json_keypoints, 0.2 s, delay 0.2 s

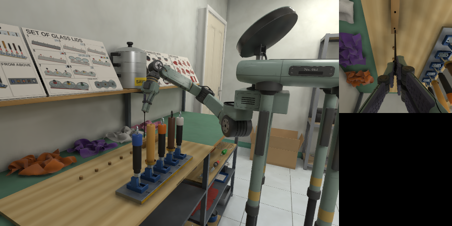R 688 96 232, -1 42 -91, -100 -3 0, 3. Base. Camera 51 986 427, 47 -86 -19, -87 -48 3
{"arm": {"points": [690.1, 45.2, 340.2, 700.0, 96.5, 231.5, 676.8, 95.8, 231.5]}, "base": [0.0, 0.0, 0.000]}

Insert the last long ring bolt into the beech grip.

{"arm": {"points": [655.4, 97.8, 401.8, 656.5, 150.4, 293.4, 636.6, 147.1, 293.5]}, "base": [0.1, -0.1, 0.000]}
